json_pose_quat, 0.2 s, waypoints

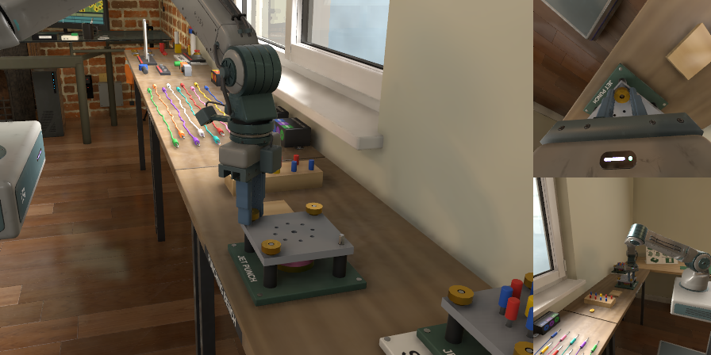R 510 -137 79, 0 0 -100, 69 72 0, 26. Base. Camera 327 -883 428, 25 90 -35, 96 -26 2
{"arm": {"position": [0.510, -0.137, 0.079], "rotation": [0.002, 0.373, 0.928, -0.002], "gripper": 0.026}, "base": [0.000, 0.000, 0.000]}

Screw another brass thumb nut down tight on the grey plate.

{"arm": {"position": [0.509, -0.134, 0.078], "rotation": [0.001, 0.163, 0.987, 0.003], "gripper": 0.035}, "base": [0.000, 0.000, 0.002]}
